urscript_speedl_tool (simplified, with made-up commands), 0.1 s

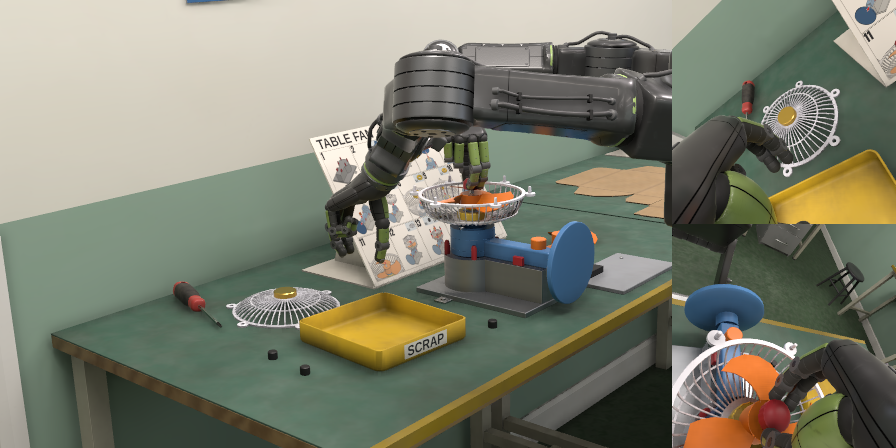R 218 357 1640, 0 100 0, 23 0 -97, 22, tips 15 27 124, 24 64 125, 6 63 125, -10 43 56, -22 42 51. L 21 422 1456, 0 100 1, 73 0 -68, 54, tips 15 -12 124, 24 -81 125, 6 -81 125, -10 -41 66, -21 -39 59. Base. Camera 557, -1 25 97, 100 5 0

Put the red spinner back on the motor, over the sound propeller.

right: speedl(in_tool([0.003, -0.004, 0.005, 0.00, 0.00, 0.00]), a=5)
right: rq_move(236)
right: set_thumb([0.000, 0.000, 0.000])
right: set_index([0.000, 0.000, 0.000])
right: set_middle([0.000, 0.000, 0.000])
right: set_ring([0.000, 0.000, 0.000])
right: set_little([0.000, 0.000, 0.000])
left: speedl(in_tool([0.000, 0.000, 0.000, 0.00, 0.00, 0.00]), a=5)
left: rq_move(111)
left: set_thumb([0.000, 0.000, 0.000])
left: set_index([0.000, 0.000, 0.000])
left: set_middle([0.000, 0.000, 0.000])
left: set_ring([0.000, 0.000, 0.000])
left: set_little([0.000, 0.000, 0.000])
set_base([0.000, 0.000, 0.00])
